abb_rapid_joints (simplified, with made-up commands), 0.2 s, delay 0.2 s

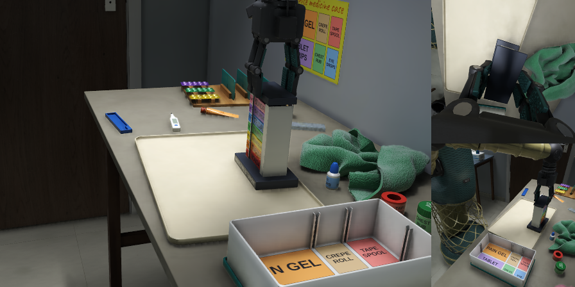R joints 121 15 63 85 -58 -77 -38, 787 64 182, 0 0 -100, 99 12 0, 53. Torso joints 490. Camera 555 -831 419, 14 92 -36, 99 -13 5
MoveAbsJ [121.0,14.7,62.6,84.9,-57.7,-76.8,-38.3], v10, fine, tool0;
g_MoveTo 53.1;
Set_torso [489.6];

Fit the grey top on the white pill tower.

MoveAbsJ [120.6,14.6,62.1,85.0,-57.9,-76.2,-38.2], v20, fine, tool0;
g_MoveTo 45.4;
